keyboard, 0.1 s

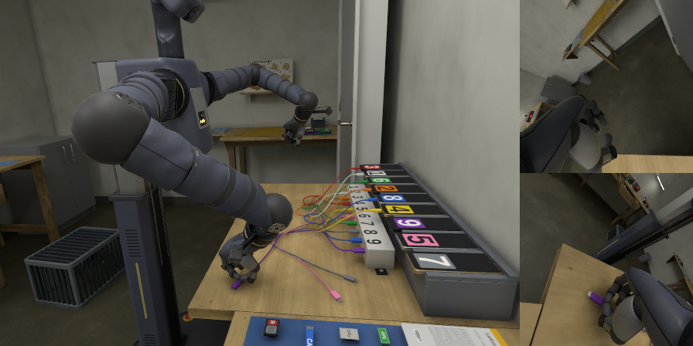R -62 432 640, 10 98 16, -83 -1 56, 0, tips 17 38 107, 19 51 108, 6 45 65, -10 43 58, -22 41 53. L 130 284 1359, -19 98 -5, 26 0 -97, 6, tips 18 -32 106, 18 -62 108, 6 -44 74, -10 -40 66, -22 -39 60. Base. Camera 432, -1 28 96, 100 5 0

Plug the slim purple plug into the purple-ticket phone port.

R> d1 r11 w1 q1
